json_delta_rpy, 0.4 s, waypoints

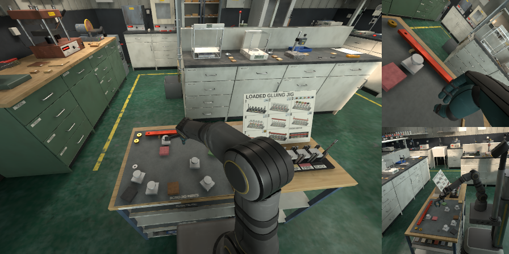R 515 136 97, 0 0 -100, 100 -4 0, 12, tips 13 27 104, 18 51 105, 3 52 105. Base. Camera 23 150 632, 74 -8 -67, -10 -99 0

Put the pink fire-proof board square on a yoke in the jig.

{"arm": {"position": {"x": 0.0, "y": 0.1, "z": 0.1}, "rotation": {"roll": -0.1, "pitch": 0.0, "yaw": 0.0}, "grip": 0.00, "thumb": {"thumb_x": 0.1, "thumb_y": 6.1, "thumb_z": 0.0}, "index": {"index_x": 0.0, "index_y": -8.3, "index_z": 0.1}, "middle": {"middle_x": 0.0, "middle_y": -7.9, "middle_z": 0.0}}, "base": {"forward": 0.0, "left": 0.1, "turn_left": 0.0}}
